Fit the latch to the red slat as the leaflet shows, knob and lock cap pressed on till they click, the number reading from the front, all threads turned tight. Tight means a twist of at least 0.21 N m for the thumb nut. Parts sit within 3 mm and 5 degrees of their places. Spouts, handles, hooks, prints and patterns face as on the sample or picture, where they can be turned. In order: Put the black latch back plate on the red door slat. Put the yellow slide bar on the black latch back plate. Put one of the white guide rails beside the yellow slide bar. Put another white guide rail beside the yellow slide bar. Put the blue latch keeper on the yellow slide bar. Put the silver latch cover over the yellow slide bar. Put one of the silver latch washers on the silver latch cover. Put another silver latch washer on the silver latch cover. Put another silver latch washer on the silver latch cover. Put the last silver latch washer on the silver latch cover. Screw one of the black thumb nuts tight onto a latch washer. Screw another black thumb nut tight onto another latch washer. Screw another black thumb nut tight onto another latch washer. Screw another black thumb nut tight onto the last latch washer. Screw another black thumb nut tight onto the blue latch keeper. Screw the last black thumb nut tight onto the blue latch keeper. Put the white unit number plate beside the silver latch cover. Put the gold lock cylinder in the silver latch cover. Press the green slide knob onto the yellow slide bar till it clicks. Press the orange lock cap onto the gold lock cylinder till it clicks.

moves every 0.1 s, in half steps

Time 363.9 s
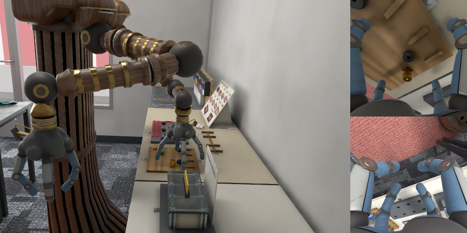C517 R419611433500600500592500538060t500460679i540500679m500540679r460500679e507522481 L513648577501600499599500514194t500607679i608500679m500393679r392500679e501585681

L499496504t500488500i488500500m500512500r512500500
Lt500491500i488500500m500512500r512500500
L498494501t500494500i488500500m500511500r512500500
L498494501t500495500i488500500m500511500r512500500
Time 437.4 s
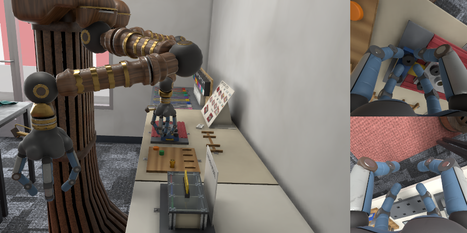C517 R419611433500600500592500538060t500460679i540500679m500540679r460500679e507522481 L489645653500600500402500518038t500529679i528500679m500471679r471500679e503525743

L498500501500396500500
L498500501500396498500
L498500501500396498500e438586532
L498500501500396498500
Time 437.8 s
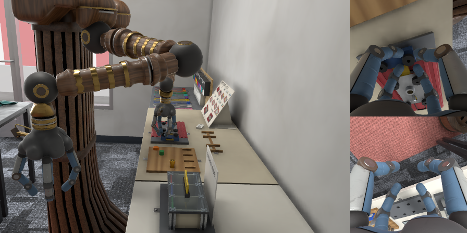C517 R419611433500600500592500538060t500460679i540500679m500540679r460500679e507522481 L489646653499600500419499442038t500529679i529500679m500471679r471500679e489544752

L498500501500396498500e431588520
L498500501500396498500
L498500501500396498500e429588504
L498500501500398500500
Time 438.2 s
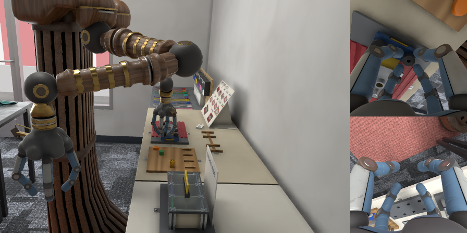C517 R419611433500600500592500538060t500460679i540500679m500540679r460500679e507522481 L489646653500600500485500401038t500529679i529500679m500471679r471500679e474563755

L498500501500398500500e424588489
L498500501502396499500
L498500501502396499500e425586471
L498500500500396498500
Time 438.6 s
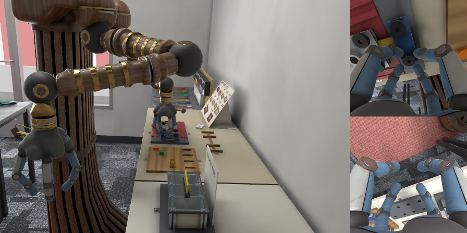C517 R419611433500600500592500538060t500460679i540500679m500540679r460500679e507522481 L489646653499600500561500421038t500529679i529500679m500471679r471500679e456582752

L498500500500396498500e424580458
L498500501502396500500e425580448
L498500501502396500500
L498500501502398499500e431568437
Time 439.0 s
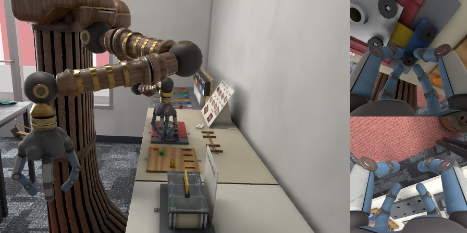C517 R419611433500600500592500538060t500460679i540500679m500540679r460500679e507522481 L489646653499600499598500479038t500529679i529500679m500471679r471500679e439599742

L498500501502398499500
L498500500502396500500e438558426
L498500500502398500500e455542441
L498500501502402500500e482518473
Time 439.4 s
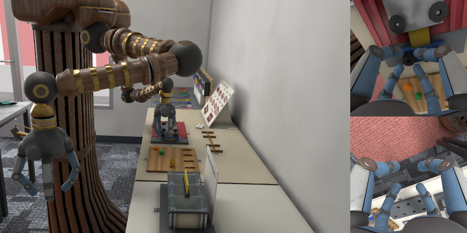C517 R419611433500600500592500538060t500460679i540500679m500540679r460500679e508522481 L489646653500600500584501555038t500529679i529500679m500471679r471500679e425610728

L498500501502416499500e499504496
L498500501500454498500
L498500501500488500500
hold
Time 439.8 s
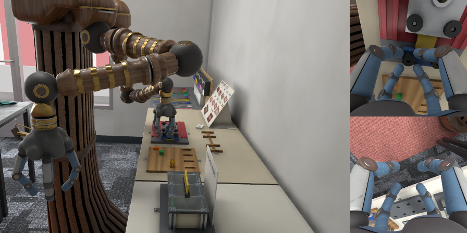C517 R419611433500600500592500538060t500460679i540500679m500540679r460500679e508522481 L489646653500600500556500583038t500529679i529500679m500471679r471500679e425611727

hold
L498502501500502500500t500496500i496500500m500503500r504500500e512494511
L498502501500504500500t500495500i495500500m500504500r506500500e517488521
L497502503500508500500t500495500i495500500m500505500e519484523
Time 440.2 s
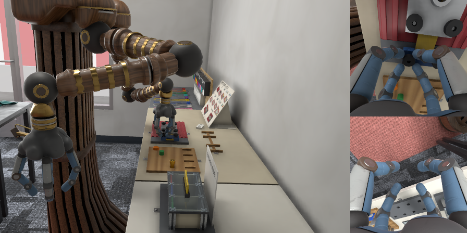C517 R419611433500600500592500538060t500460679i540500679m500540679r460500679e508522481 L489646653500600500558500581031t500525679i526500679m500474679r475500679e427609729

L499500504498510500500t500495500i494500500m500505500r506500500e524480527
L500500502498520500500t500495500i495500500m500505500r506500500e542466544
L498498501500538500500t500495500i494500500m500505500r501500499e543466540
L498500501500568500500t500497498i495500497m500504498r506500497e547462541
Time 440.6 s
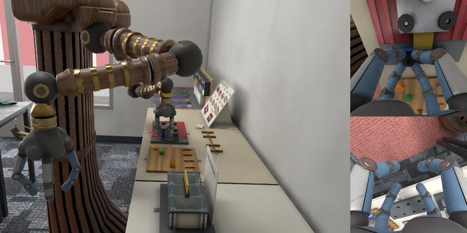C517 R419611433500600500592500538060t500460679i540500679m500540679r460500679e508522481 L489646653500600501575500566025t500522680i522500680m500477680r477500680e434603737

L498500501498592500500t500492495i487500493m500512493r514500492
L498500501498602500500t500487492i481500488m500519489r522500488e574430556
L498500501498604501500t500486492i479500488m500520489r523500488e576426548
L498498501500606502500m500519489r521500488
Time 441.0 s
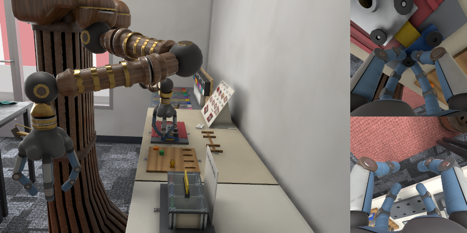C517 R419611433500600500592500538060t500460679i540500679m500540679r460500679e508522481 L489646653500600500600500493022t500521678i521500679m501479678r479500679e450589748

L498498501498606500500e580416535
L498498501498604500500
L497496503498604500500m499519489e573416521
L497498503498606501500
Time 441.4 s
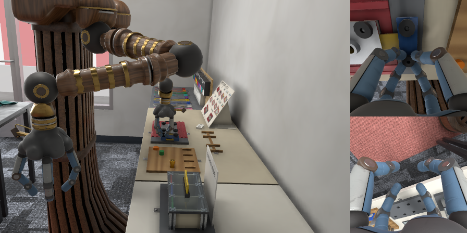C517 R419611433500600500592500538060t500460679i540500679m500540679r460500679e507522481 L489646653500600500564500423022t500521678i521500679m501479678r479500679e468570754

L497498503500604502500e573414504
L497496503500604500500
L497496503498604500500
L497498503498606501500e566412484
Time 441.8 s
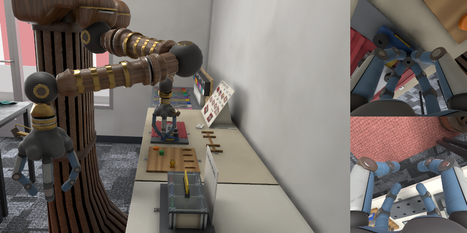C517 R419611433500600500592500538060t500460679i540500679m500540679r460500679e507522481 L489646653500600500489500401022t500521678i521500679m501479678r479500679e485551753

L499496504500606502500
L499496504500604500500
L500498502500604500500e562416460
L499496504500604500500
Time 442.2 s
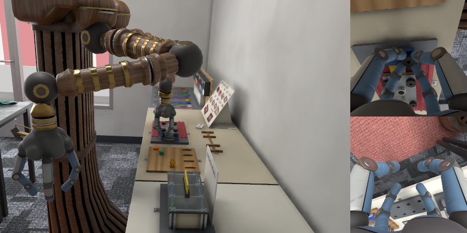C517 R419611433500600500592500538060t500460679i540500679m500540679r460500679e507522481 L489647653500600500420500439022t500521678i521501679m501479678r479500679e499532746

L499496504500604502500
L499498504500606502500
L500496502500606500500
L500496502500604500500
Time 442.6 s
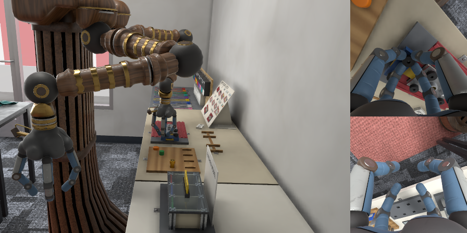C517 R419611433500600500592500538060t500460679i540500679m500540679r460500679e507522481 L489647653500600500401500516022t500521678i521501679m501479678r479500679e511514733

L499496504500604500500
L500496502500606500500m498518490r520501489
L500496502500604500500e531434419
L500496502500598500500e517460449
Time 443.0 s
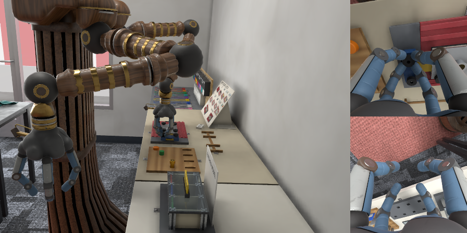C517 R419611433500600500592500538060t500460679i540500679m500540679r460500679e507522481 L489646653500600500442500581022t500521678i521501679m500479678r479500679e519500717

L500496502500594500500e507480481
L499496504500592500500e501492494
L499496504500592500500e499498496
L498496501500574500500e500496498
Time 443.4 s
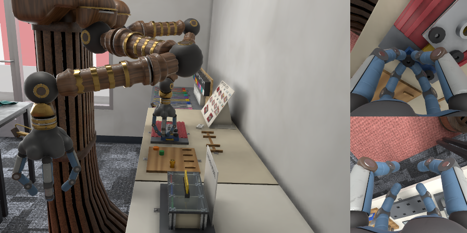C517 R419611433500600500592500538060t500460679i540500679m500540679r460500679e507522481 L489647653500600500507500600022t500521678i521500679m500479678r479500679e519498714

L498496501500538500500
hold
hold
hold
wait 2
